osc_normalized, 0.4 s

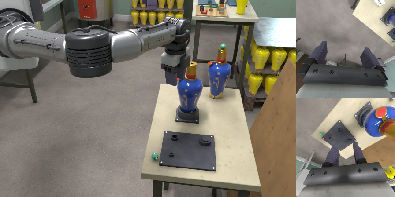R 551 -340 241, 6 3 -100, 77 63 7, 40. L 558 89 379, 0 0 -100, 0 -100 0, 94. Camera 258 -1183 724, 19 82 -54, 97 -23 0

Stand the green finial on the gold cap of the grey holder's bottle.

[-0.319, -0.302, -0.400, 0.030, -0.060, -0.304, 0.16, 0.000, -0.001, 0.000, 0.000, 0.000, 0.000, -1.00]
